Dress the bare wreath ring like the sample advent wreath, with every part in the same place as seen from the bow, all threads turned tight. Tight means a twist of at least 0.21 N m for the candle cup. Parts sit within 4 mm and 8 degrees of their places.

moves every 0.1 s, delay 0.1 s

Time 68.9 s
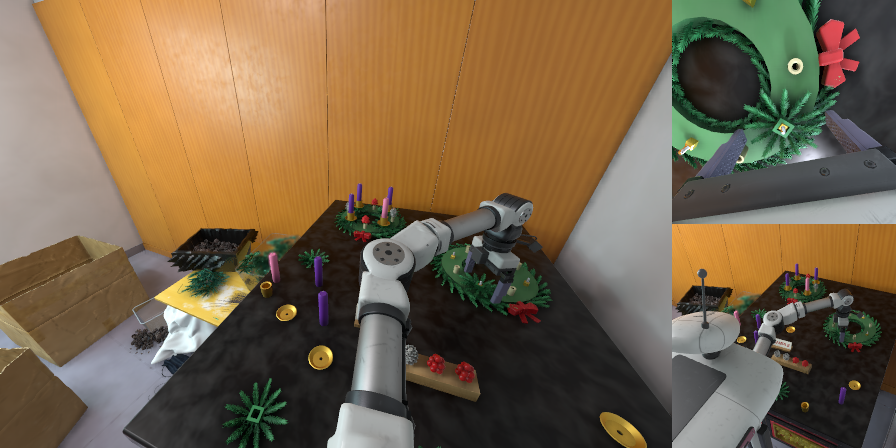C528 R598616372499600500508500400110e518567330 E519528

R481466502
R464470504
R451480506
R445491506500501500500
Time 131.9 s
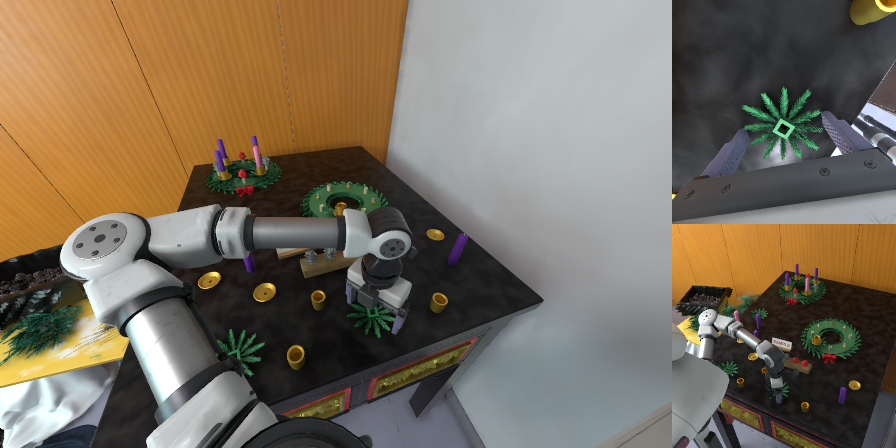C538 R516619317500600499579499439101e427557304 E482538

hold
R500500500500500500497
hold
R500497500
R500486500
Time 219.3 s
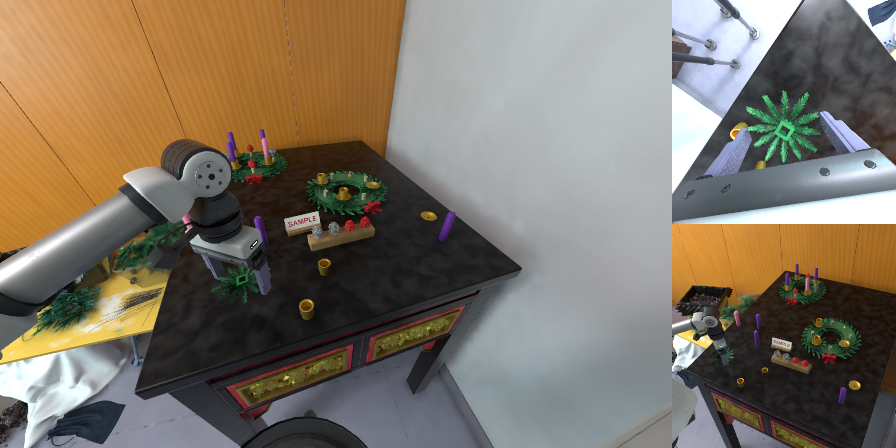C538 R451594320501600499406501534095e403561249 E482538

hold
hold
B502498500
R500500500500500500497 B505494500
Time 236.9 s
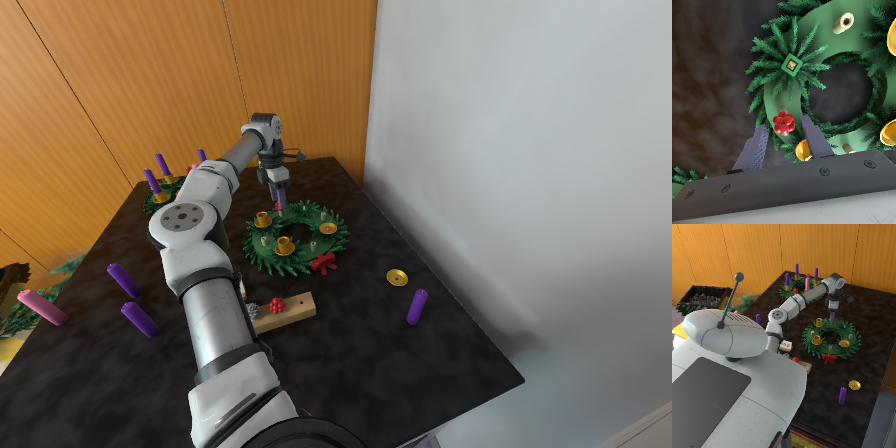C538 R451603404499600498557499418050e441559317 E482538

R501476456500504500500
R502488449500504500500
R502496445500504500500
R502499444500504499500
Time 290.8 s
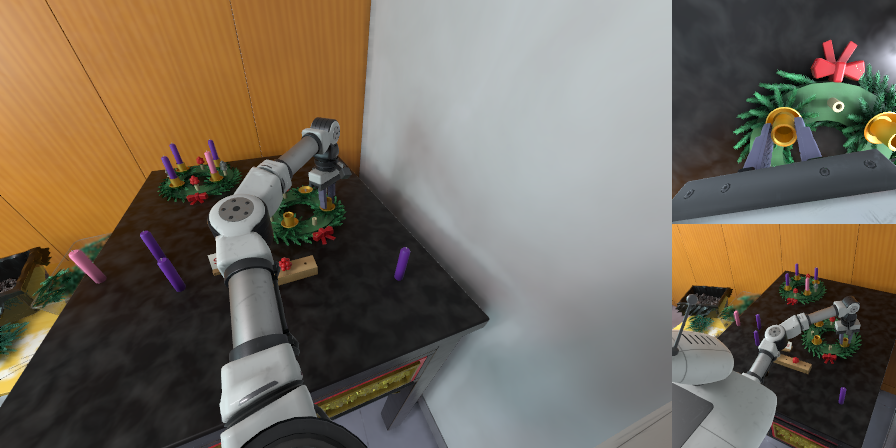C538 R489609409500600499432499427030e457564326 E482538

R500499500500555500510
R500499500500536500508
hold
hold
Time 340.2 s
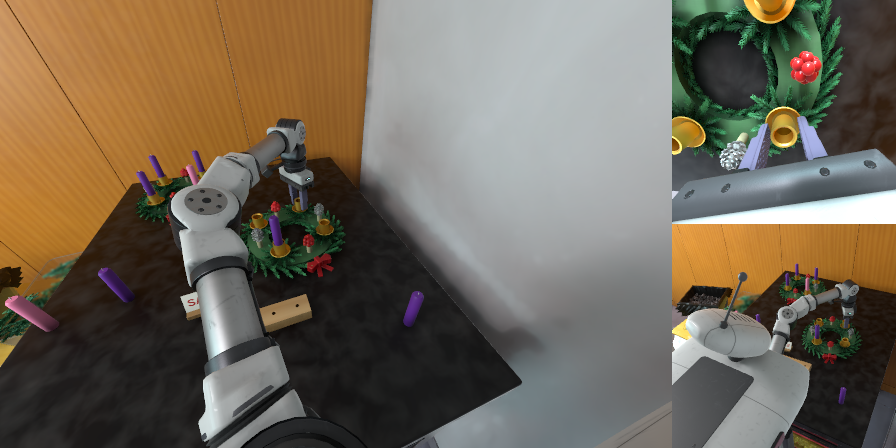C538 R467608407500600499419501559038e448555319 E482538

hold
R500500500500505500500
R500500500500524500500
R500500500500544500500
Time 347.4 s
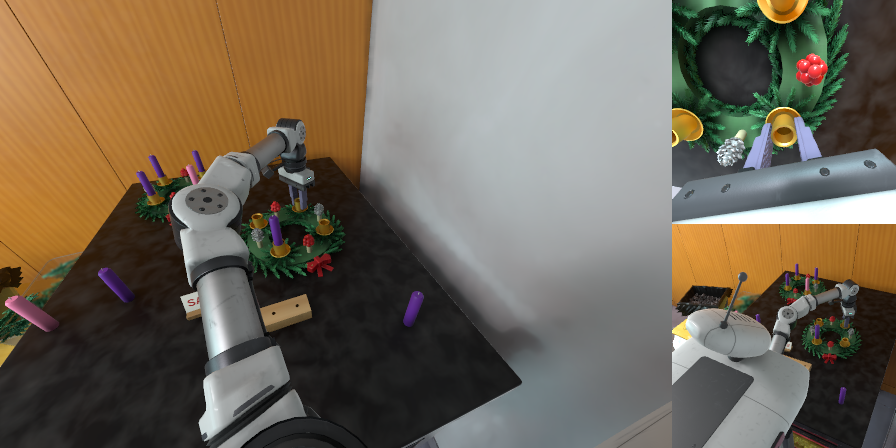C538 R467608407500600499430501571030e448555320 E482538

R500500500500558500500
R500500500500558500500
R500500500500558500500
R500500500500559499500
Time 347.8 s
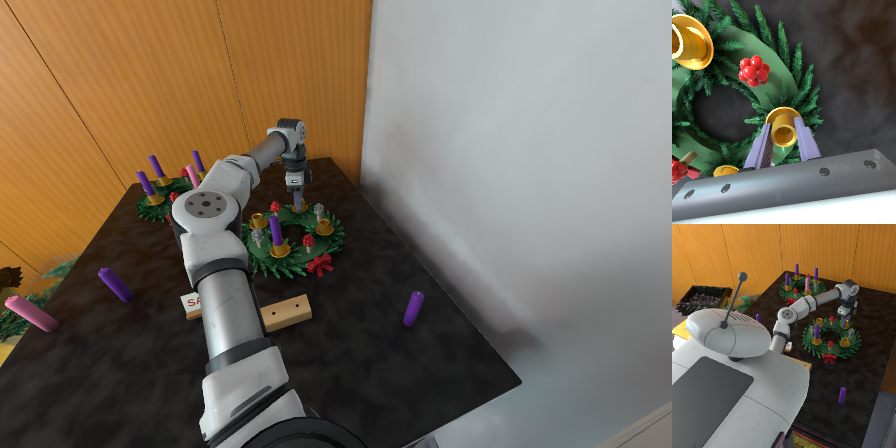C538 R467608407500600499504501600030e447557320 E482538

R500500500500559499500
R500500500501558500500
R500500500501558500500
R500500500501558500500
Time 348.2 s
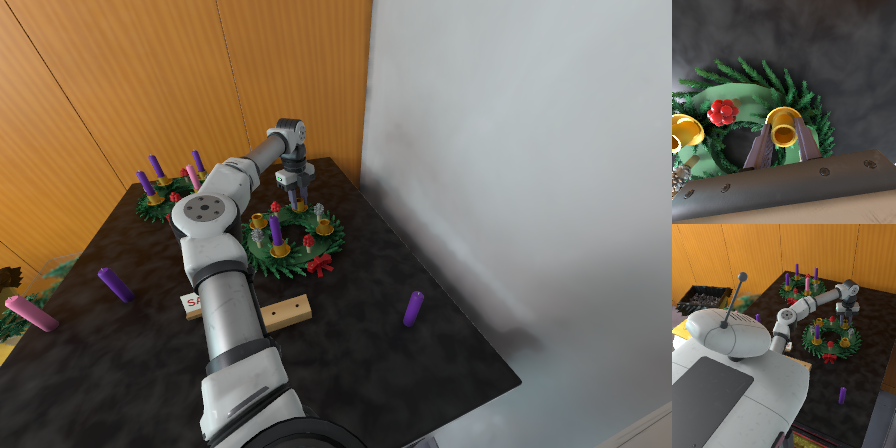C538 R467609407500600499576500565030e447559320 E482538

R500500500500558500500
R500500500500558500500
R500500500500558500500
R500500500500558500500
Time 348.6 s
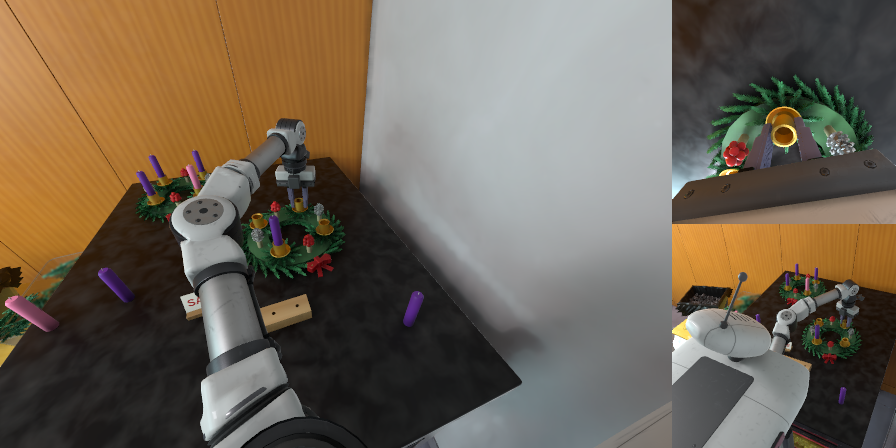C538 R467609407500600499599500488030e446560320 E482538

R500500500500559500500
R500500500500559499500
R500500500500558499500
R499500500500558500500
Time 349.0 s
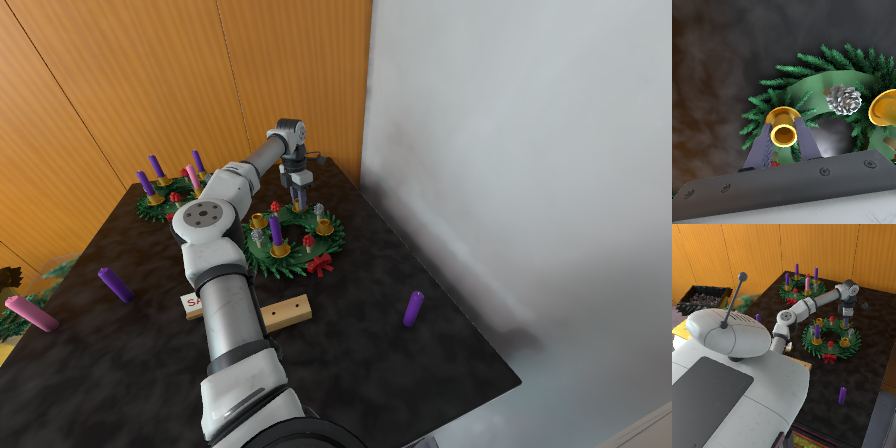C538 R467609407501600499549499413030e446562321 E482538

R499500500500558500500
R500500500500558500500
R500500500501558500500
R500500500501559500500
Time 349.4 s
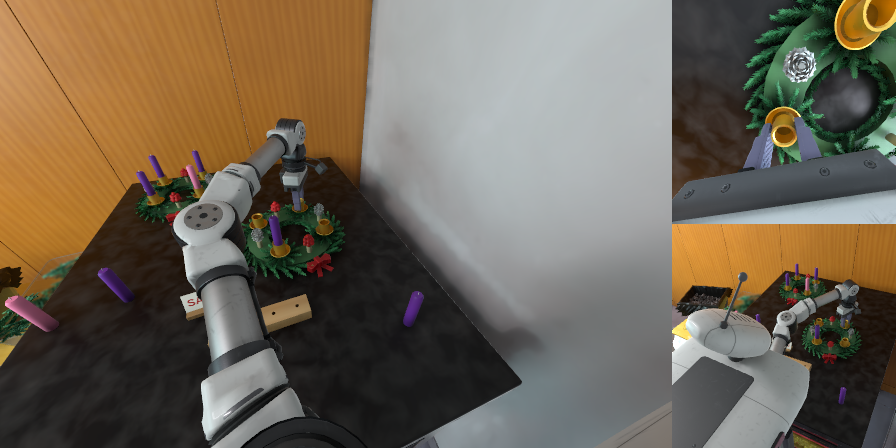C538 R467609407500600499469499405030e446563321 E482538

R499500500500559500500
R499499500500558500500
R499499500500558500500
R500499500500558500500
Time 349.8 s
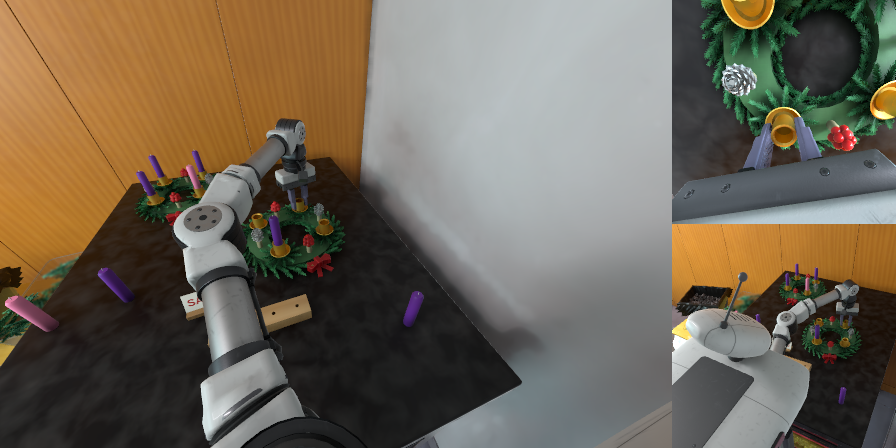C538 R467609407500600499414500449030e446564321 E482538

R500499500500554500510
R500499500500535500508
R499499500500515500500
hold
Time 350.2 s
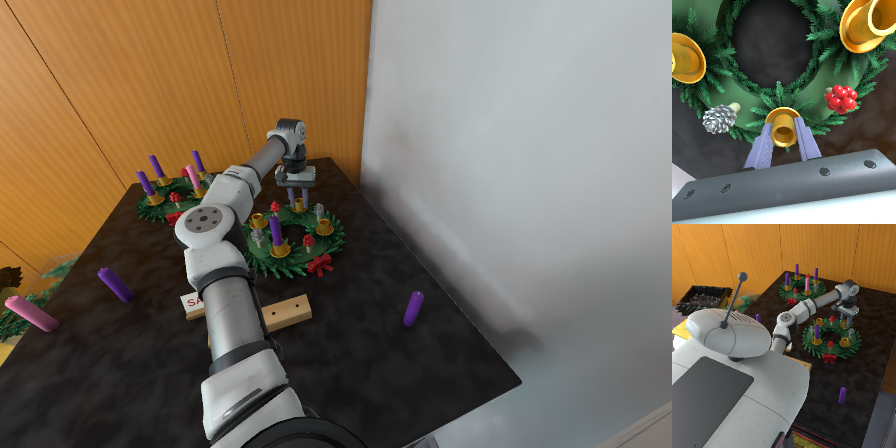C538 R467609407500600499400500510030e446565321 E482538

hold
hold
hold
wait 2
R500500500500477500500
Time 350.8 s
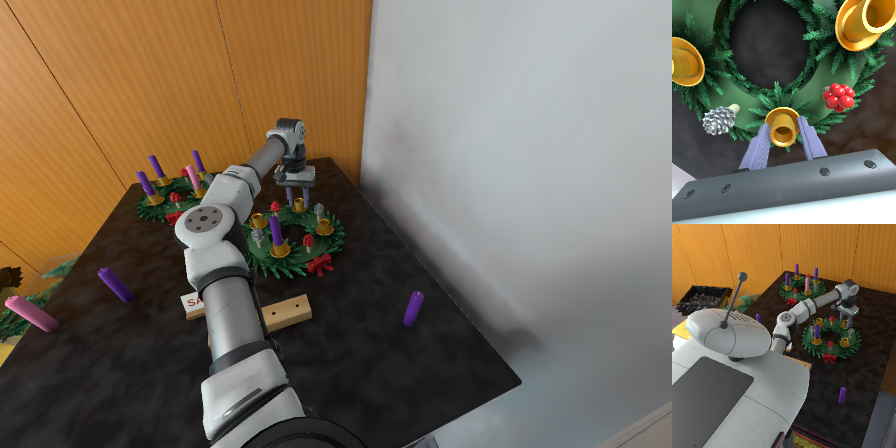C538 R466608407500600499400500510038e446564321 E482538

R500500500500454500500
R500500500500442500500
R500500500500442500500
R500500500500442500500
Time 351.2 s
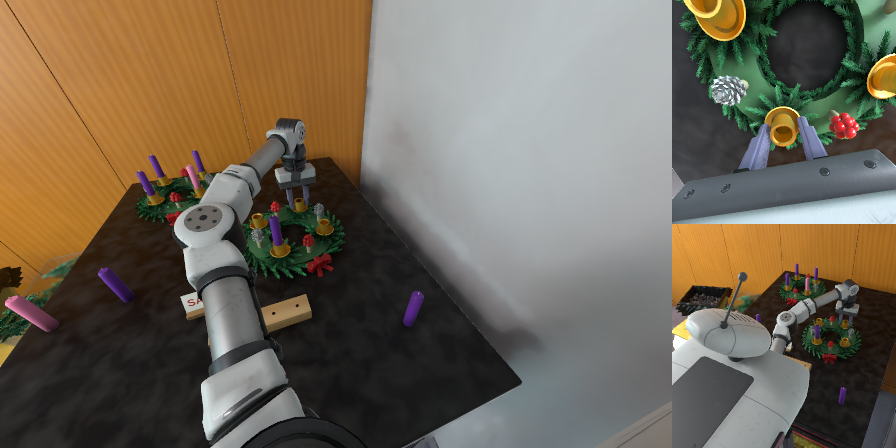C538 R466608407500600499419500441038e446564321 E482538

R500500500500442500500
R500500500500441500500
R501500500500441500500
R501501500500442500500
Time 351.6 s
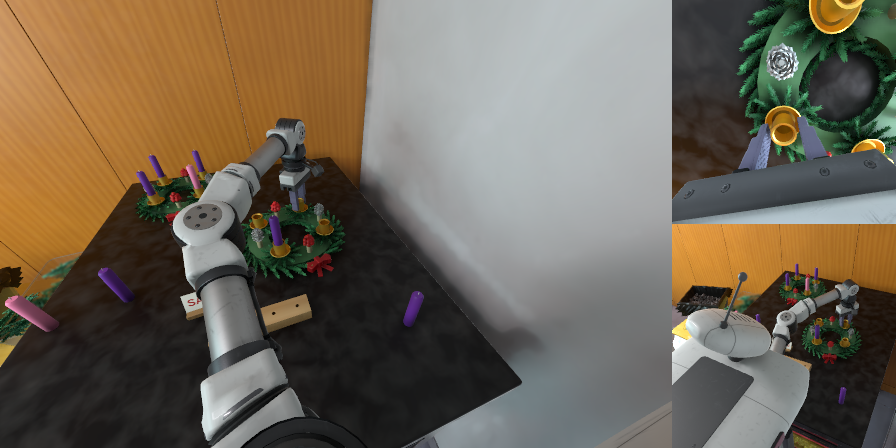C538 R466608407500600499489499401038e446563321 E482538

R500501500500442500500
R500500500500442500500
R500499500500442499500
R500499500500442499500
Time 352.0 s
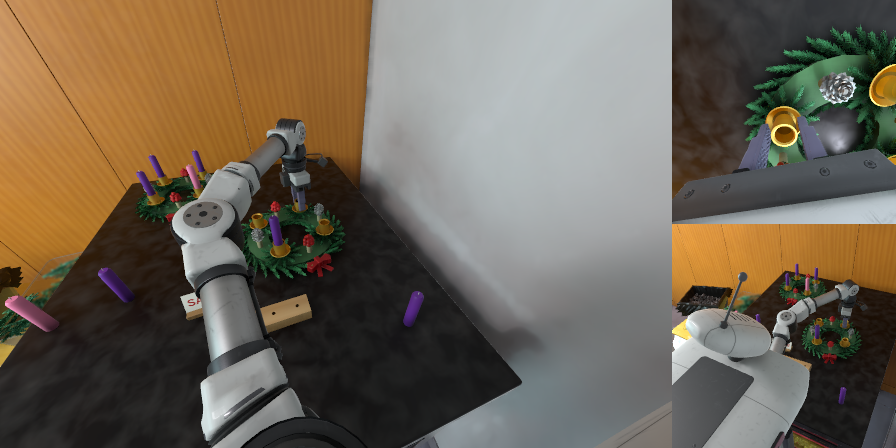C538 R467608407500600499565499424038e446562321 E482538

R500500500500441500500
R500500500499441500500
R500500500499442500500
R500500500500442500500
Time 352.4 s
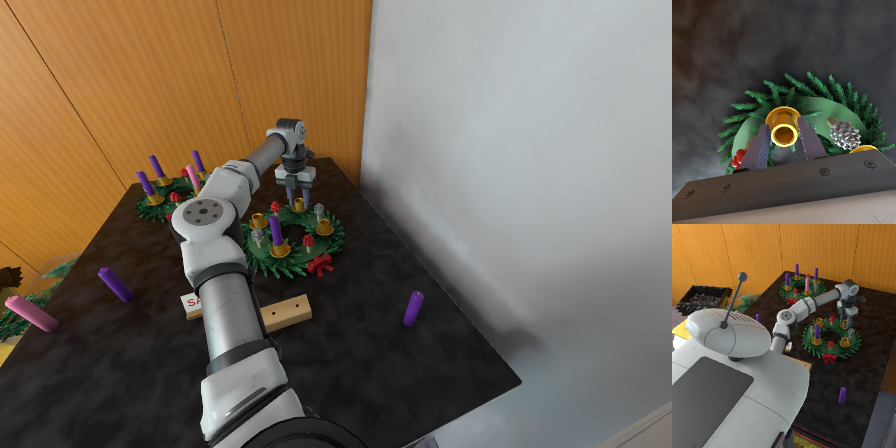C538 R466608407501600499600499497038e446560321 E482538

R500500500500442500500
R500500500500442500500
R500500500499442500500
R500500500499442500500
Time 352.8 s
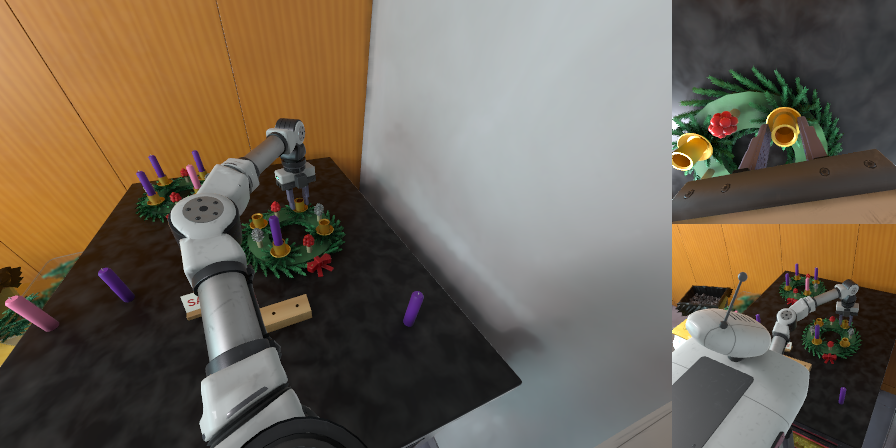C538 R467609407501600499570500572038e446559320 E482538

R500500500500441500500
R500500500500441500500
R500500500500442500500
R500500500499442500500
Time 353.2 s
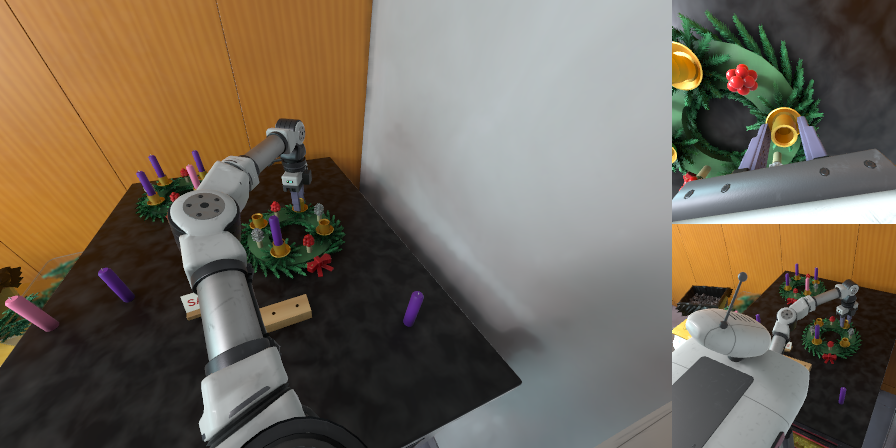C538 R467608408501600499494501600038e447557320 E482538

R500500500499442500500
R500500500500442500500
R500500500500446500488
R500500500500465500500
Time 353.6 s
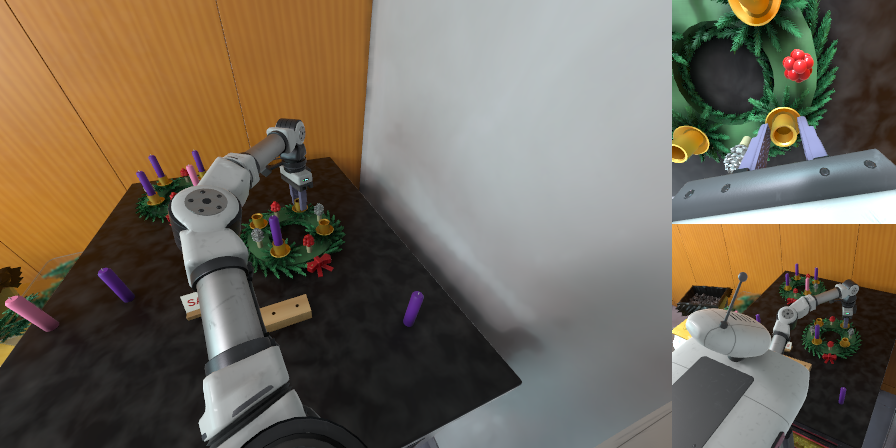C538 R467609407501600499430501571038e447555320 E482538

hold
hold
R500500500500504500500
R500500500500523500500
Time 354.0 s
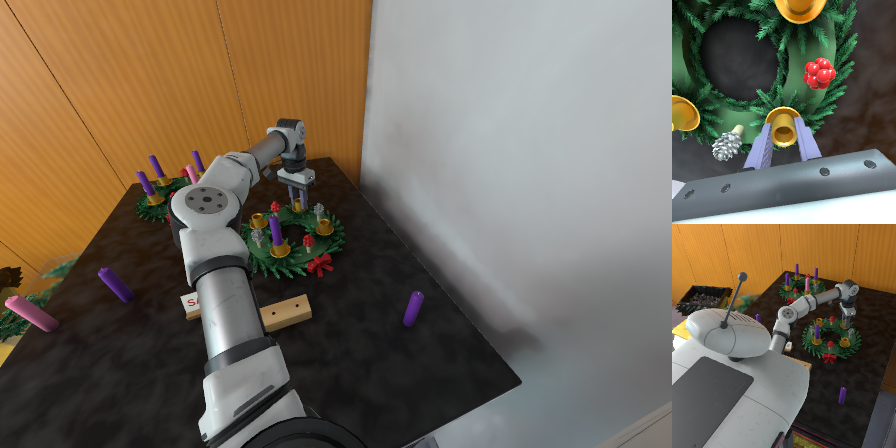C538 R467609407501600499417501555030e448555319 E482538

R500500500500544500500
R500500500500556500500
R500500500500558500500
R500500500500558500500
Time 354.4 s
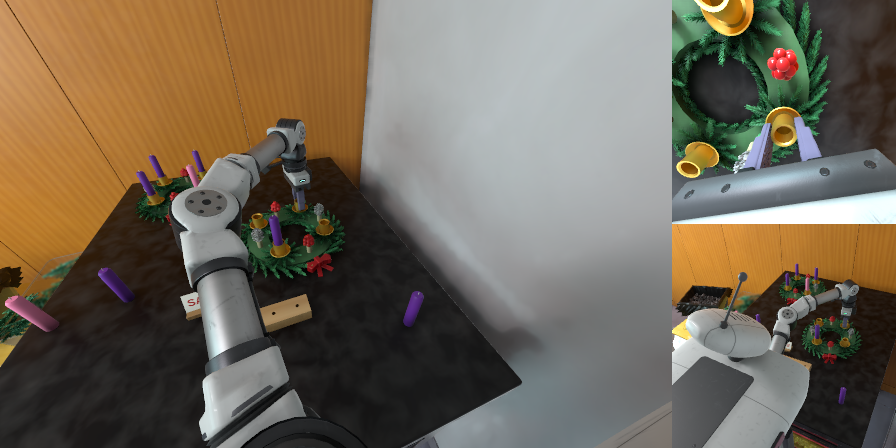C538 R467609407501600499464501593030e447556320 E482538

R499500500500558500500
R499500500501558500500
R499500500501558500500
R500499500500559500500
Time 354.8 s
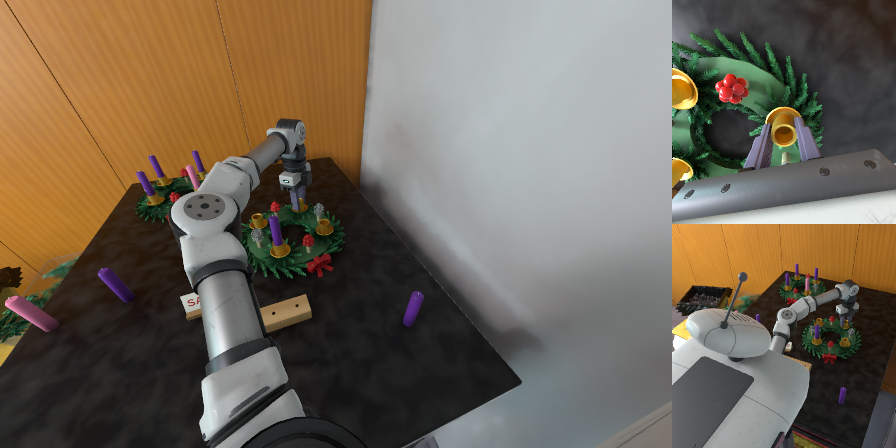C538 R466609407500600499544501590030e447558320 E482538

R500499500500559500500
R500499500500558500500
R500499500501558500500
R500499500501558499500
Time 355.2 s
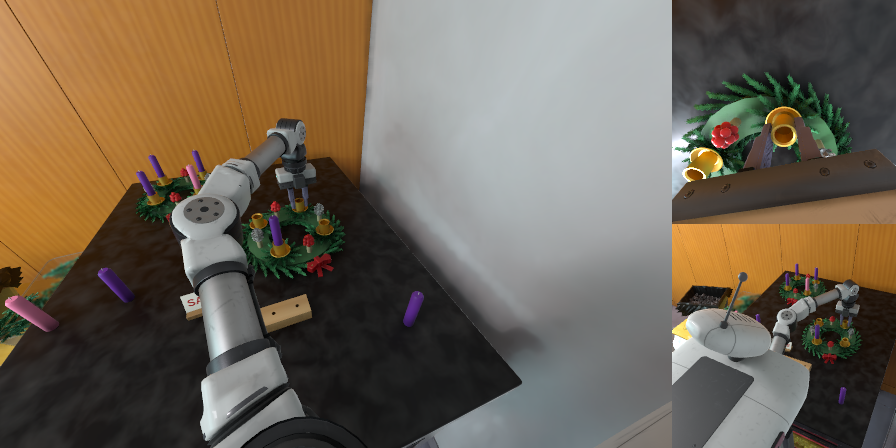C538 R467609407500600499596500528030e446560320 E482538

R500499500500558499500
R500499500500558500500
R500499500500559500500
R500499500500559500500
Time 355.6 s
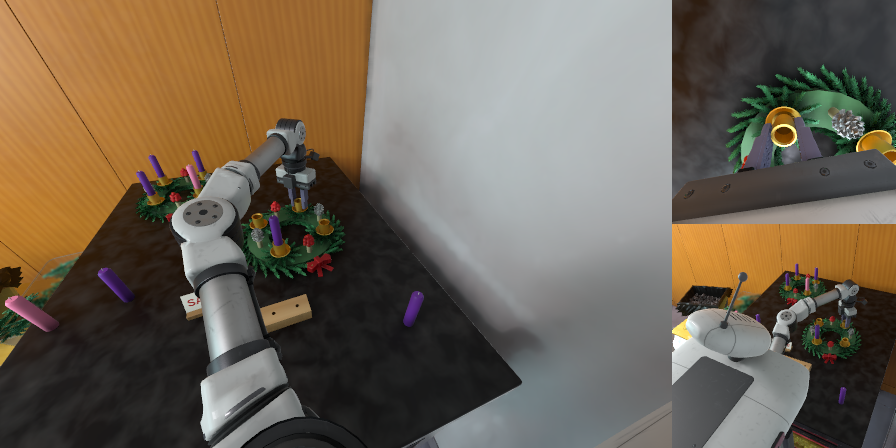C538 R467609407500600499586499449030e446561320 E482538

R500499500500558500500
R500499500500558500500
R500499500500558499500
R500499500500558499500
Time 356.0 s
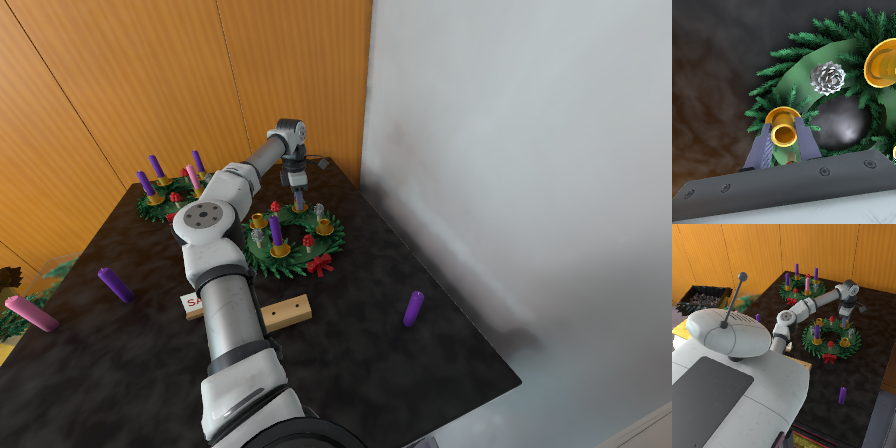C538 R467609407500600499520499402030e446562321 E482538

R500499500501558500500
R500499500501559500500
R500499500500559500500
R500499500500558500500
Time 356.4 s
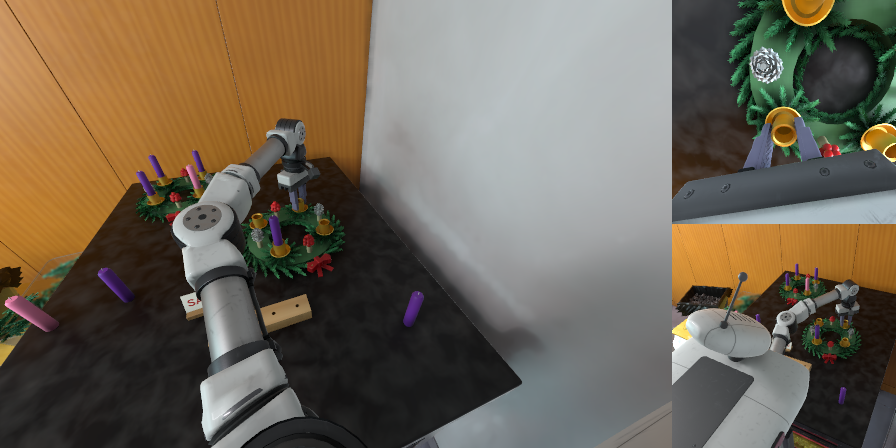C538 R467609407500600499441500419030e445563321 E482538

R500499500500558500500
R499499500501558500500
R499499500501555500510
R499499500500535500508
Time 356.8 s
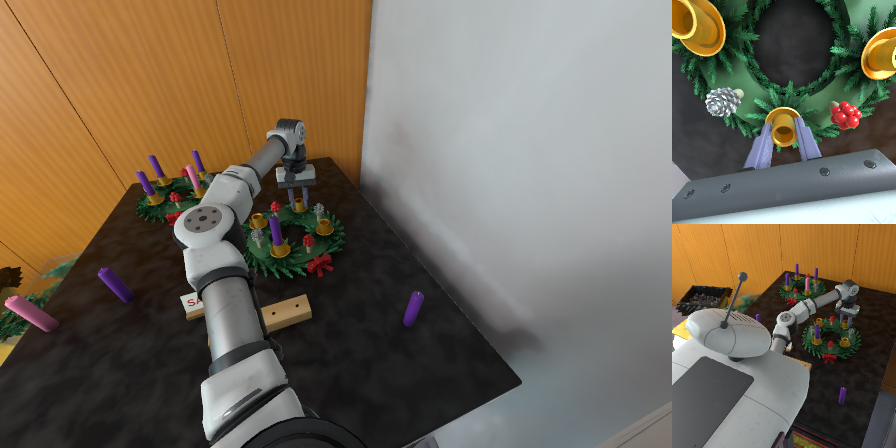C538 R467609407500600499400500497030e445565321 E482538

R500499500500514500500
hold
hold
hold
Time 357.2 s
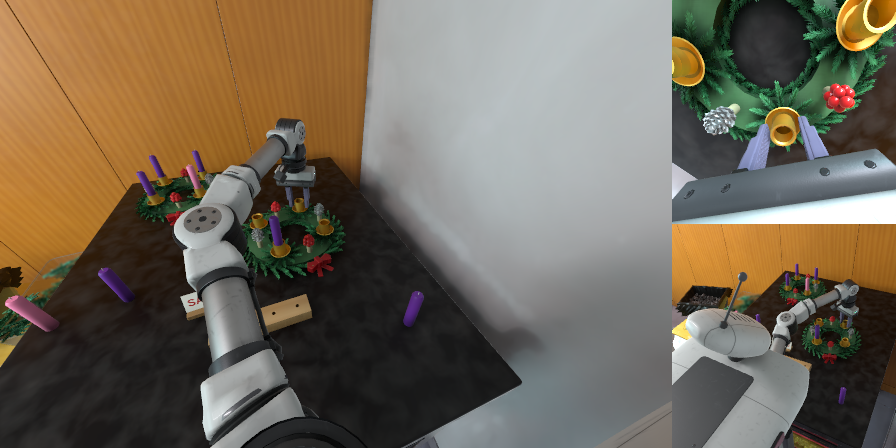C538 R467608407500600499400500509038e446565321 E482538

hold
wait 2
R500500500500477500500
R500500500500454500500
R500500500500443500500
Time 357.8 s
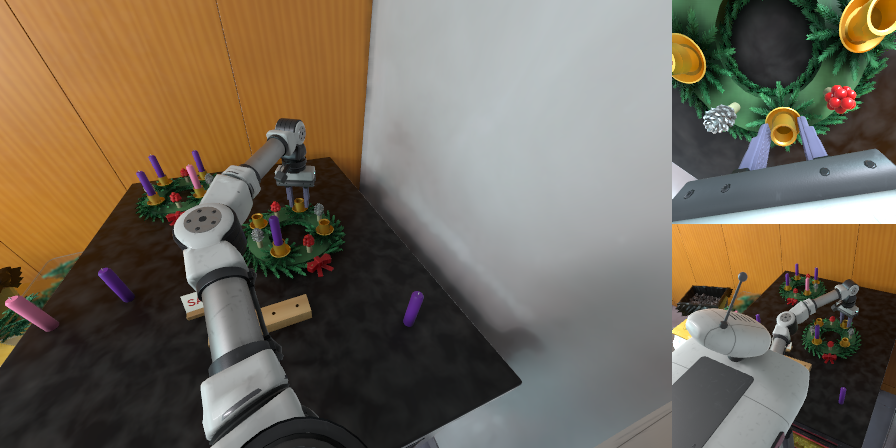C538 R467608407500600499401500489038e445564321 E482538

R500500500500442500500
R500500500499442500500
R500500500499442499500
R500500500500442500500
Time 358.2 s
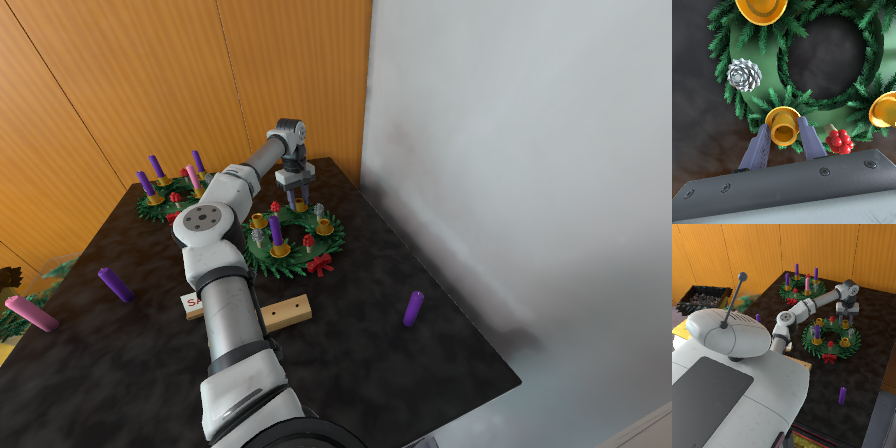C538 R467608408500600499433499426038e446564321 E482538

R499500500500442500500
R500500499500442500500
R500500500500442500500
R500500500500442500500
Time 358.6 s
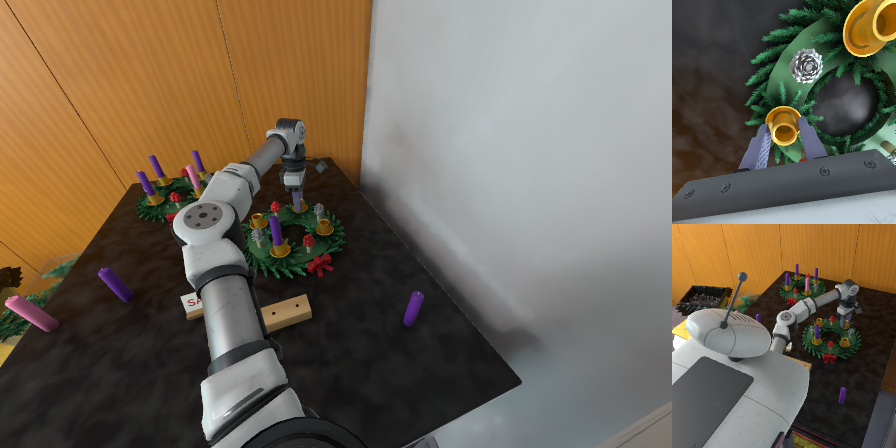C538 R466608407500600499509499400038e446563321 E482538

R500500500500442500500
R500500500500441500500
R500500500500441500500
R500500500500442500500
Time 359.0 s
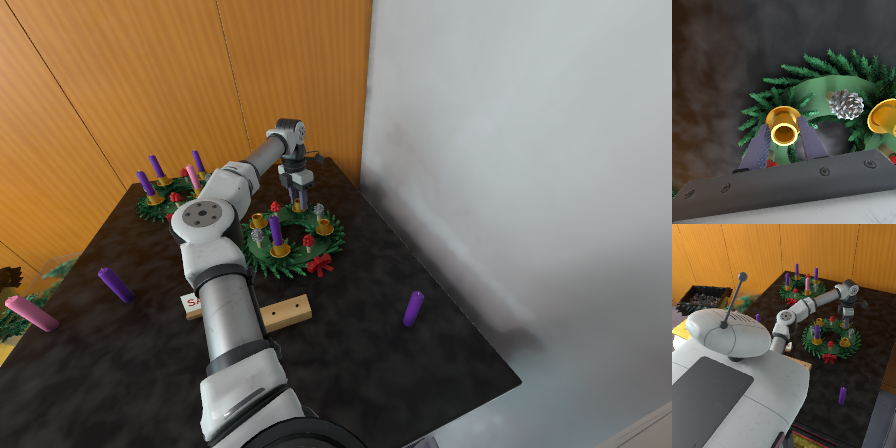C538 R466609407500600499585499448038e446561320 E482538

R500500500500442500500
R500500500500442500500
R501500500500442500500
R501500500500442500500
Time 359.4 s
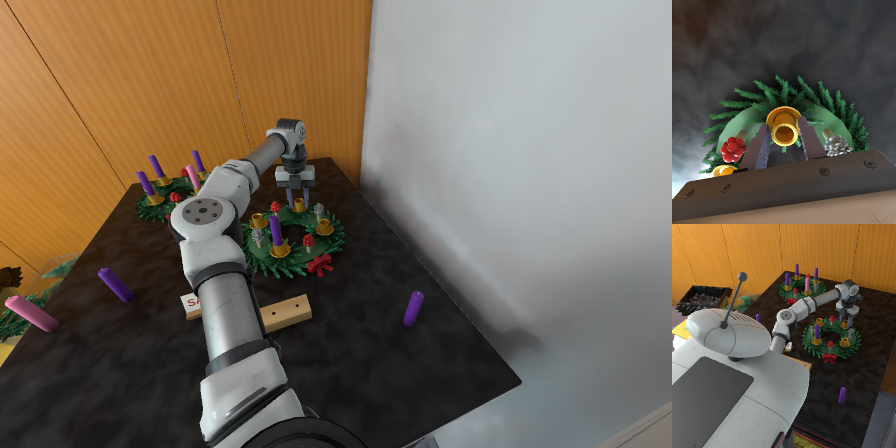C538 R466609407500600499596500527038e446559320 E482538

R500500500500442499500
R500500500500442499500
R499500500499442500500
R500500500499442500500
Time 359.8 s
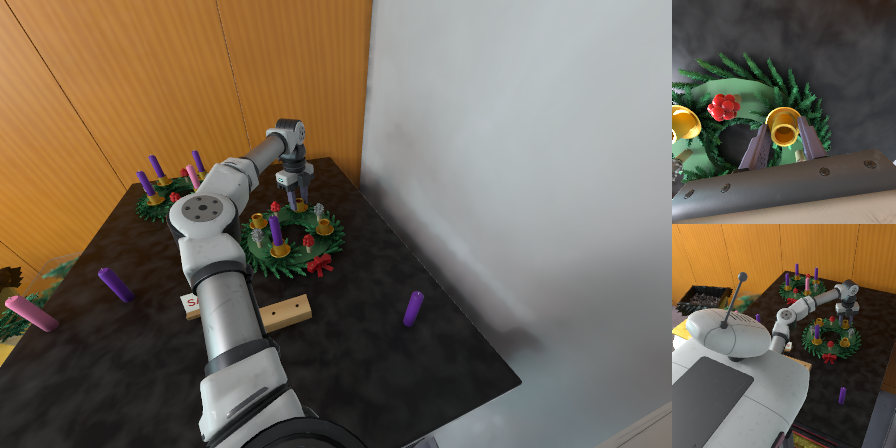C538 R466609407501600500554500584038e446558320 E482538

R500500500500442500500
R500499500500442500500
R500499500499441500500
R500500500499441500500
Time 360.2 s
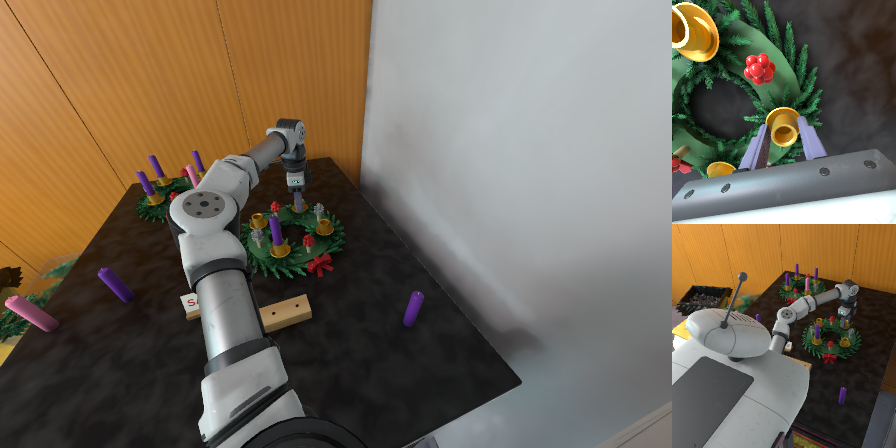C538 R466609407501600499475501597038e447556320 E482538

R500501500500446500462
R500500500500465500500
hold
hold
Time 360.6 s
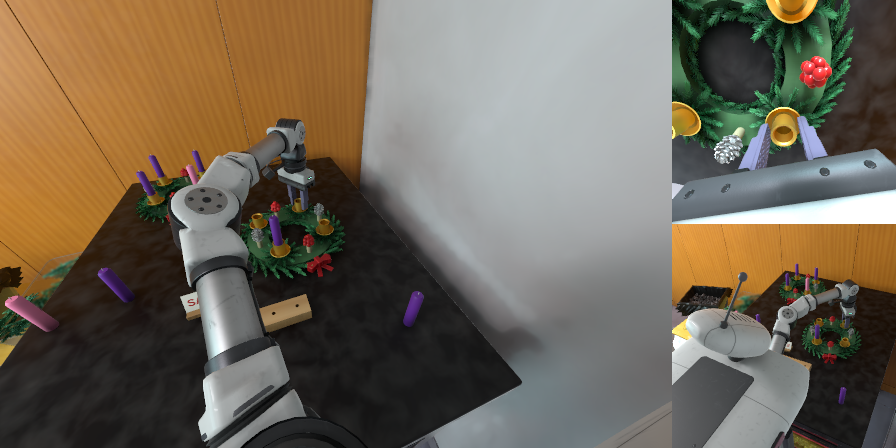C538 R466609407501600499418501557038e448555319 E482538

R500500500500505500500
R500500500500524500500
R500500500500545500500
R500500500501557500500
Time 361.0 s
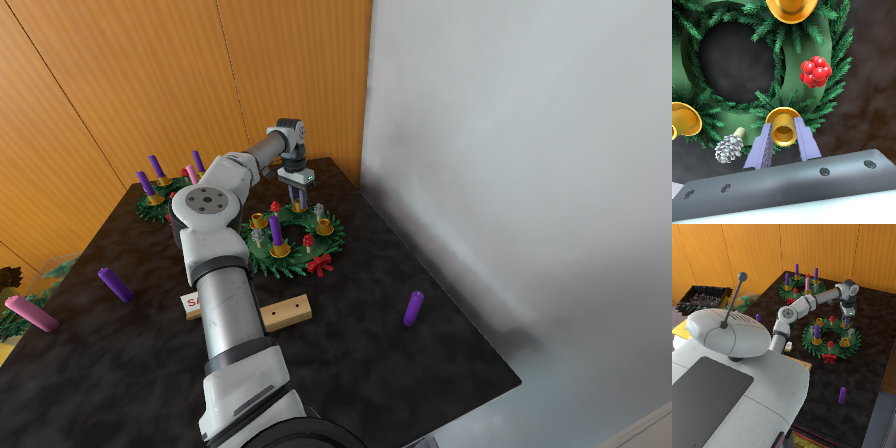C538 R467608407501600499425501566029e448555320 E482538

R500500500501559500500
R500500500501559500500
R500500500501559500500
R500500500501559500500
